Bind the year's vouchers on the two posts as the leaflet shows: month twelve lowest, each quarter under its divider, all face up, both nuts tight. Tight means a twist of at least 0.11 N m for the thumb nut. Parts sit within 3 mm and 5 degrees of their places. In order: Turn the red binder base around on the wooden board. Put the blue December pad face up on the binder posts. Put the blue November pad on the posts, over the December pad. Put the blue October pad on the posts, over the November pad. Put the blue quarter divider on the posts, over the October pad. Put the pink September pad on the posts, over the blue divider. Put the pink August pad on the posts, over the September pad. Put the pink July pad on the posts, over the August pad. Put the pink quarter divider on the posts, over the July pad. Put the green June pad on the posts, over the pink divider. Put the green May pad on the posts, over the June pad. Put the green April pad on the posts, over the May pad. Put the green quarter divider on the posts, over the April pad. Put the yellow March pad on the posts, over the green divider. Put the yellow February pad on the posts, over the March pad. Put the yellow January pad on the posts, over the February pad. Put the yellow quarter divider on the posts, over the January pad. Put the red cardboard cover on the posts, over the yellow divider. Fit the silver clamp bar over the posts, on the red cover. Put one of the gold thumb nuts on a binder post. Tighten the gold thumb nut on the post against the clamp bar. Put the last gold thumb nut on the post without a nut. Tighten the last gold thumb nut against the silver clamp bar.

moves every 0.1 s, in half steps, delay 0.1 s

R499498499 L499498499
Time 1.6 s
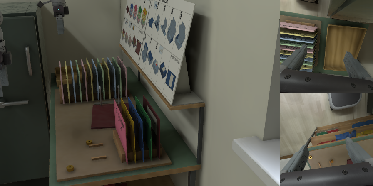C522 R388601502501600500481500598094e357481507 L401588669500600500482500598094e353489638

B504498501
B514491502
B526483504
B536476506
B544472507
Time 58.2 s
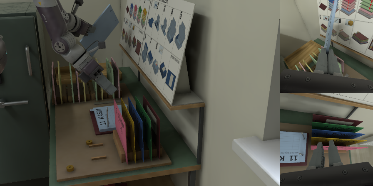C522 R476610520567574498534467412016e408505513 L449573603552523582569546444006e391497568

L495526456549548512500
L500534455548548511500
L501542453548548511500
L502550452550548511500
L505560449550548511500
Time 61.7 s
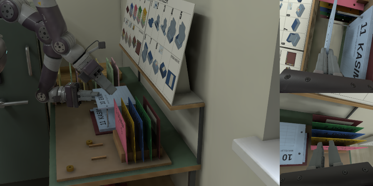C522 R477610520567574498534467412016e408505513 L456633564598499481501600500006e412567572

L499504501
L499502501
hold
hold
hold
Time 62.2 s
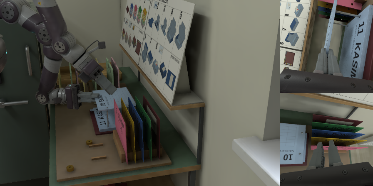C522 R477610520567574498534467412016e408505513 L456634564598499481501600500006e412568572

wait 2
L497496500
hold
L497498500
hold
L497498500
hold
L497502500
L497510500
L500522500503500503500
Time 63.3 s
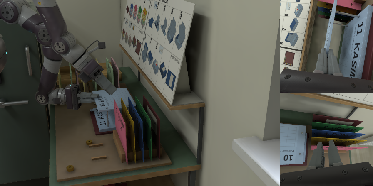C522 R477610520567574498534467412016e408505513 L456636564598499481501600500006e412570572

L500532500504500507500
L499540501505500509500
L499540501507500510500
L499532501505500509500
L499522501503500506500
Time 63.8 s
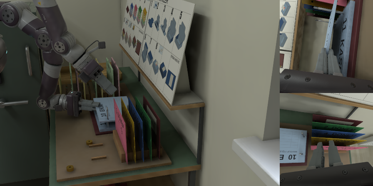C522 R477610520567574498534467412016e408505513 L457646564598508481493600505006e411574572

L497510500
L497502500
L499498501500500500500
hold
R497498500500502500500 L497498500500500500519
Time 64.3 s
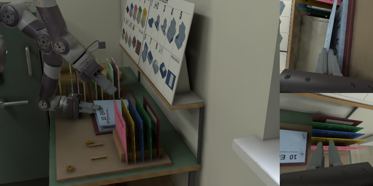C522 R477610520567574498534467412016e408505513 L457648564598510481491599506006e411575572

R501498499503508500500 L497498500
R506498495506518500500
R513498491508534500500
R521498487513550502500 L497498503
R525498483517564504500 L491498511500498500500
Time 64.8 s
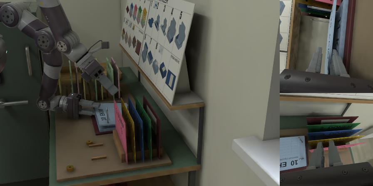C522 R480610518564576487511474404016e411505516 L456648564598510481491599506025e411575572

R526498482520572504500 L483498520500494500500
R526498482520576504500 L474498531500490500500
R526498482520576504500 L468498539500486500500
R525500483520576504500 L467498541501486499500
R522502486520576504500 L470496538500488497500
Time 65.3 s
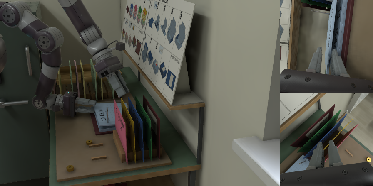C522 R488610513543583464446492416016e422508520 L450648572599510490490599505025e410576574

R522500488520576504500 L473492527499492499500
R523500490520574504500 L478486514500494500500
R522500491518568502500 L481470506
R517500492515558502500 L484452501497498500500
R510500496511540501500 L499436499488494505500
